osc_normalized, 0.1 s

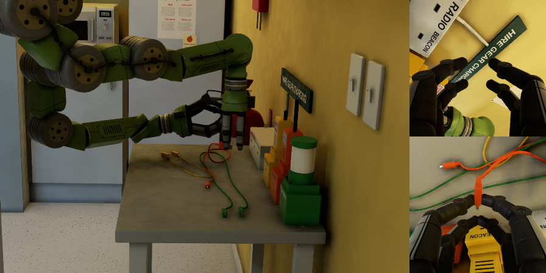R 562 150 107, 0 -4 -100, 22 98 -4, 3, tips 18 -9 146, 18 10 146, -18 4 147, -18 -4 147. L 543 358 140, 98 -8 20, -9 67 73, 28, tips 18 22 146, 18 -22 146, -18 -22 146, -18 22 146. Base. Camera 353 -1448 552, 8 96 -26, 100 -7 3

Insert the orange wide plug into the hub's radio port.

[0.010, 0.022, 0.006, 0.008, 0.003, 0.094, 1.00, 0.000, 0.000, 0.000, 0.000, 0.000, 0.000, 0.000, 0.000, 0.000, 0.000, 0.000, 0.000, -0.056, -0.126, -0.029, 0.179, -0.040, -0.161, 0.55, 0.000, 0.000, 0.000, 0.000, 0.000, 0.000, 0.000, 0.000, 0.000, 0.000, 0.000, 0.000, 0.000, 0.000, 0.000]
